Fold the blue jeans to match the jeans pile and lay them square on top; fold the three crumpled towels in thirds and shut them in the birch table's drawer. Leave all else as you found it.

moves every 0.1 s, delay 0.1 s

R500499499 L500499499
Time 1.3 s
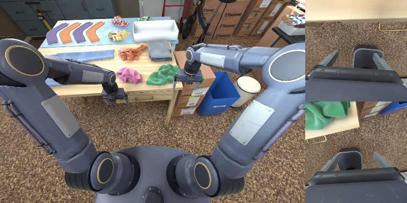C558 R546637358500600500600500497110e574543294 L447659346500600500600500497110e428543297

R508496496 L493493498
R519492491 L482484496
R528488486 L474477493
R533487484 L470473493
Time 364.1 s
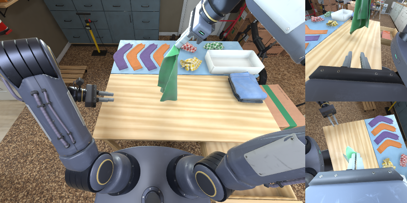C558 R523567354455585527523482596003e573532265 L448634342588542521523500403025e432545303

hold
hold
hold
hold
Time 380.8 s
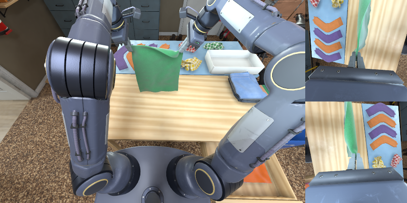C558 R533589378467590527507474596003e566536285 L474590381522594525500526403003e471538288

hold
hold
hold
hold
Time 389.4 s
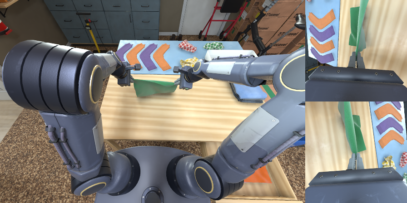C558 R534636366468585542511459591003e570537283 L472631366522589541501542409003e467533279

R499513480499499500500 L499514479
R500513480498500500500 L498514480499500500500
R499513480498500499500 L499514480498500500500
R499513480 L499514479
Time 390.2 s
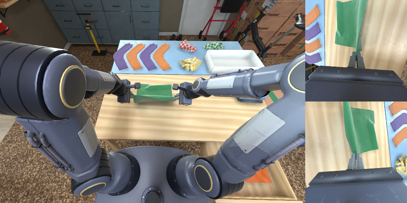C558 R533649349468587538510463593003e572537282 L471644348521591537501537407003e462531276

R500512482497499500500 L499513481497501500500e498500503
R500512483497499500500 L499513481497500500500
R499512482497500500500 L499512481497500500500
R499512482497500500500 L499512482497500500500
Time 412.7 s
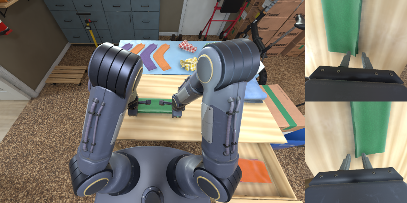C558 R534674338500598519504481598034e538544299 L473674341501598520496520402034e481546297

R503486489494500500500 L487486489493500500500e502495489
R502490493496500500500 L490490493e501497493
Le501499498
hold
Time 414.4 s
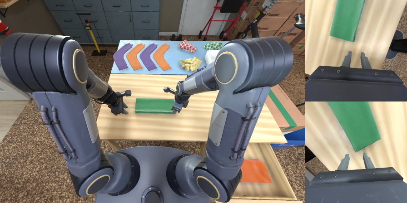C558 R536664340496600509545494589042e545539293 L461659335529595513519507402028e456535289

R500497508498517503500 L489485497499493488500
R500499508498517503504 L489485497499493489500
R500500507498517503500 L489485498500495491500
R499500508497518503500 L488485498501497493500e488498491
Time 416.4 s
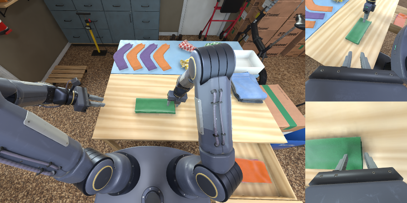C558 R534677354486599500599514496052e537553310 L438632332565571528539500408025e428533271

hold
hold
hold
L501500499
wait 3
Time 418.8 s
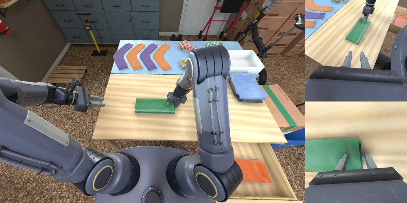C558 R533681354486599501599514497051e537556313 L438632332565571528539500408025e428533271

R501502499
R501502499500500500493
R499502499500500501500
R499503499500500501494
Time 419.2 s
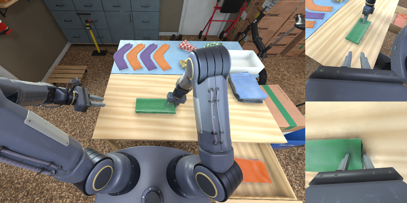C558 R533681354485599501599515497040e537556313 L438632332565571528539500408025e429533271

R499502499500500502500
R499502499500500502492
R498502499
R500503499500500501493
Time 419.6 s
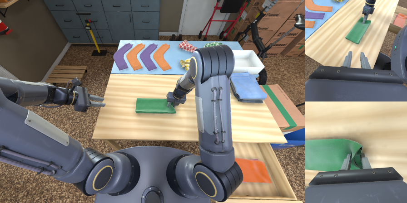C558 R532681354481598501598519497029e539556314 L438632332565571528539500408025e429533272

R499502499500500502500
R499502499500500502493
R499503499500500502500
R499503499500500502492
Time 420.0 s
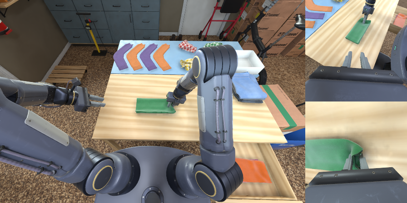C558 R531681354478598500598522497019e541556314 L438632332565571528539500408025e429533272

R498502499
R498502499500501501492
R497502499500501502500
R498502499500500502492
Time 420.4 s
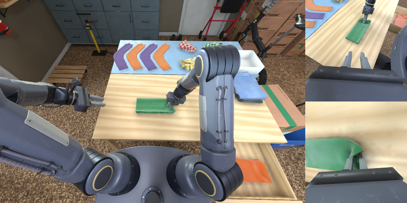C558 R530681354475597501597525497015e543556314 L438632332565571528539500408025e429533272

R499502499500500501492
R500502499500500500493
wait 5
R499503499
hold
R500502499
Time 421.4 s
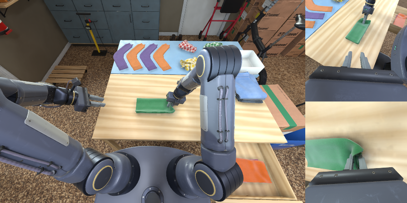C558 R529681355474597500597526497015e544557315 L438632332565571528539500408025e428533272

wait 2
R498491498
R496479498
R495472499
R495468499501500500500
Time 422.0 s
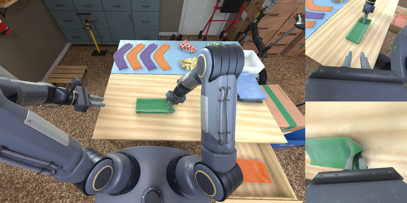C558 R528676354474597500597526497014e543553311 L438632332565571528539500408025e428533271

R495466499
R495465499
R493464499
R492463498
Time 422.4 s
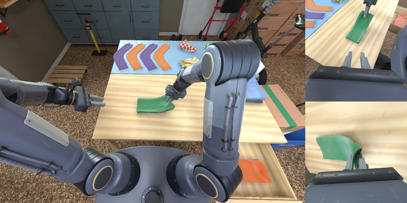C558 R526662354474597501597526497014e542546302 L438632332565571528539500408025e428533271

R493463498e495487478
R493462499
R494463498
R497464497
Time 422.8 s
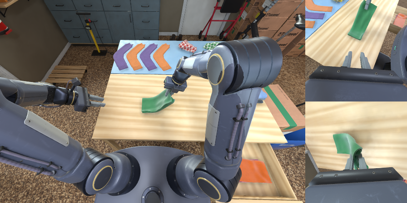C558 R522645354474597501597526497013e541539292 L438632332565571528539500408025e428533271

R501465495
R504467494
R507468492
R509469491
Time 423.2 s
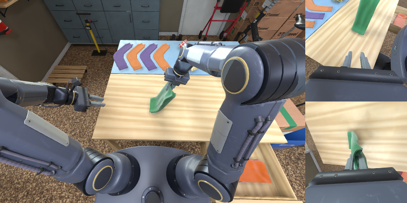C558 R522630352474597501597526497013e545535283 L438632332565571528539500408025e428533271

R510472491
R510475492
R506485494
hold
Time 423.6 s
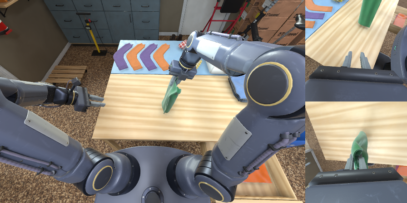C558 R526617349474597501597526497013e550532276 L438632332565571528539500408025e428533271

hold
R501500500
hold
hold
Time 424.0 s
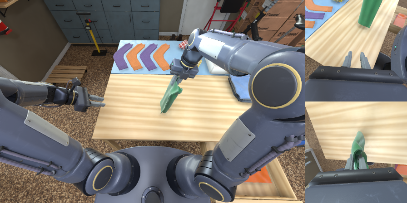C558 R527616348474597501597526497013e551531275 L438632332565571528539500408025e428533271

hold
hold
hold
hold
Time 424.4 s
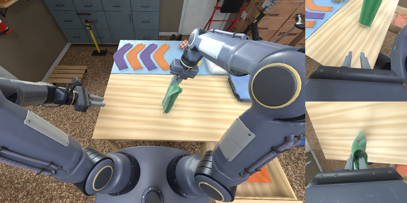C558 R527616349474597501597526497013e551531275 L438632332565571528539500408025e428533271

hold
hold
hold
hold
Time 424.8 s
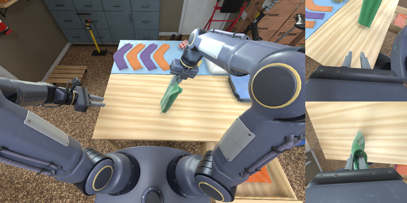C558 R527616349474597501597526497013e551531275 L438632332565571528539500408025e428533271

hold
hold
R502499498
R511497494
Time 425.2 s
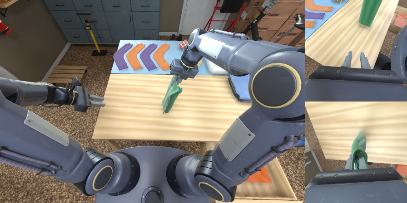C558 R527616349474597501597526497013e551531275 L438632332565571528539500408025e428533271

R521495490
R527494488e514497488
R528494487e514497488
R527494486
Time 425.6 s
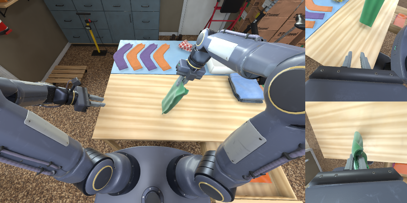C558 R534615345474597501596526497013e556530271 L438632332565571528539500408025e428533271

R528495485500501500500
R528495484
R528495483
R528495482499500500500
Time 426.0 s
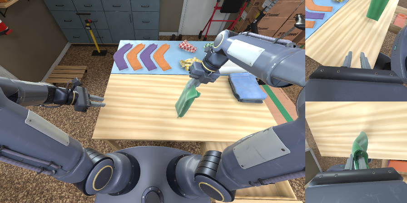C558 R546613339474596502596526497013e565530264 L438632332565571528539500408025e428533272

R529496481
R529496480
R528497479500500501500
R527498479
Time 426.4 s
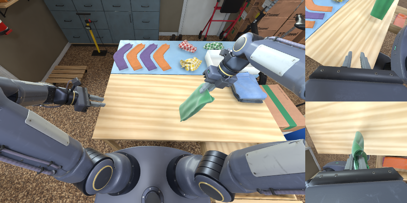C558 R559611331473596501596527496013e575531255 L438632332565571528539500408025e428533272

R527499478
R528499476
R528499474e528516472
R528499471500500501500
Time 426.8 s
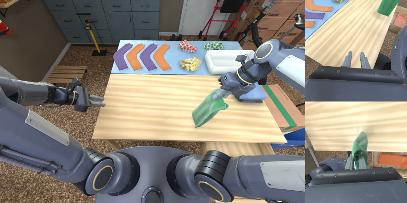C558 R570611323472596501596528496013e586536245 L438632332565571528539500408025e428533272

R527500470
R527500469
R525500469499500500500
R524500468499500501500
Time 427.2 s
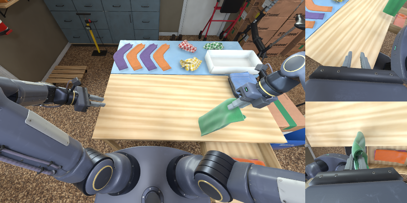C558 R583611309471596502596529496013e596545230 L438632332565571528539500408025e428533272

R522500468
R520501468
R518501468500500501500e503520472
R516502468e502520472
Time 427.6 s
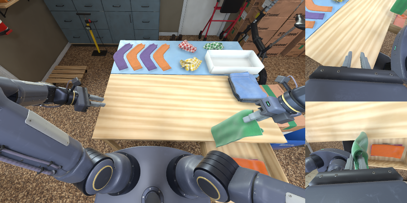C558 R594611295470595502595530496013e599553217 L438632332565571528539500408025e428533272

R514503468e498518474
R512506465499499501500
R510509464
R509513464500500501500
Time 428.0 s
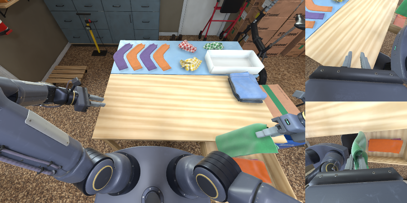C558 R600613281469595502595531497013e599562204 L438632332565571528539500408025e428533272

R508516465500500501500
R506518471499500501500e493520479
R504520477499500501500
R502520486500500501500
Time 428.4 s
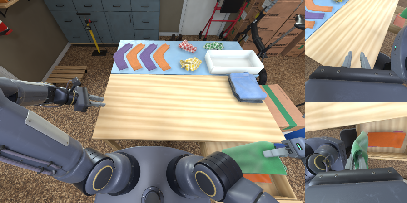C558 R604620266467594502594533496013e594571193 L438632332565571528539500408025e428533272

R500521492
R500524495
R500527496
R500529497e504513496
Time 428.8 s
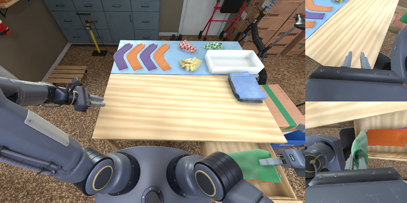C558 R604630261466594501594534496013e593575189 L438632332565571528539500408025e428533272

R499527498e505513497
R499516499
R500504500
hold
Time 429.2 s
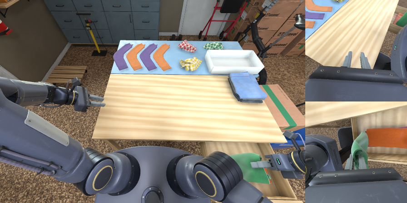C558 R604641260466594501594534496013e595580188 L438632332565571528539500408025e428533272

hold
hold
hold
R499500501
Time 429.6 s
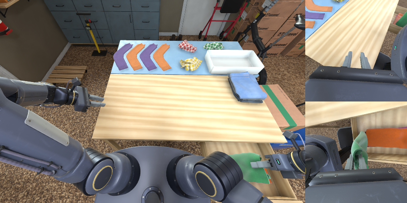C558 R604641261466594502594534496013e595580188 L438632332565571528539500408025e428533272

hold
hold
hold
hold
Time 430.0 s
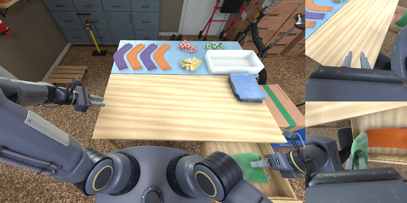C558 R604641261466594502594534496013e595580188 L438632332565571528539500408025e428533272

hold
hold
hold
hold
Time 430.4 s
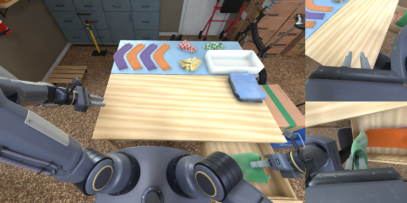C558 R604641261466594502594534496013e595580188 L438632332565571528539500408025e428533272

hold
hold
hold
hold
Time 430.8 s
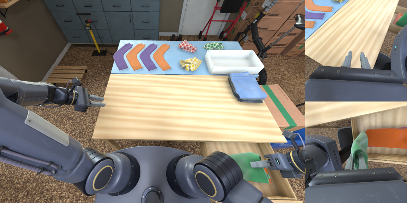C558 R604641261466594502594534496013e595580188 L438632332565571528539500408025e428533272

hold
hold
hold
hold
R507503499
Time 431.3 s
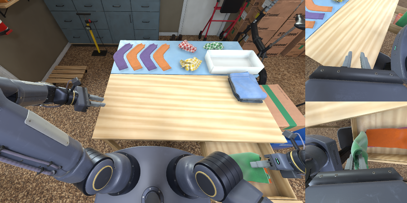C558 R604641261466594502594534496013e595580188 L438632332565571528539500408025e428533272

R513507499
R513511499
R510514499500499500500
R508516499
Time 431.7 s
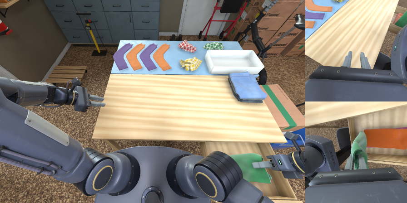C558 R609645260466594501594534497013e597581189 L438632332565571528539500408025e428533272

R507518500e508511501
R509519500e509513501
R510518499e508511502
R512518499e508510503
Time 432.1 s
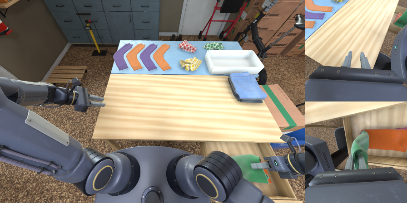C558 R612653260466594501594534497013e601586189 L438632332565571528539500408025e428533272

R513518500e509511504
R515518500e509512503
R516517499
R517517499
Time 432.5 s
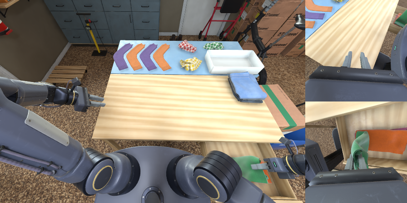C558 R619662260465594501594535497013e605591190 L438632332565571528539500408025e428533272

R517517499
R518517499
R518517499
R518517500
